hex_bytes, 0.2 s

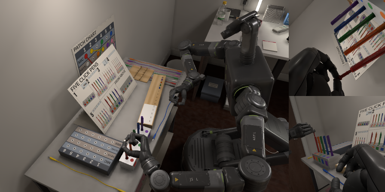R 177 840 787, -15 45 -88, -88 -46 -8, 4, tips 17 33 106, 18 61 108, 6 43 74, -10 40 66, -21 39 60. L -83 725 489, -92 -4 38, -38 5 -92, 0, tips 18 -38 106, 19 -55 108, 7 -44 68, -10 -41 61, -21 -40 55. Base. Camera 1695, 0 70 71, 100 0 0

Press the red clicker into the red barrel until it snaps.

800800800800800800F538008008008008008008008008008008008008008008008647FB7F38017F8823FFF800800800800800800800800800800800800800800800800800800
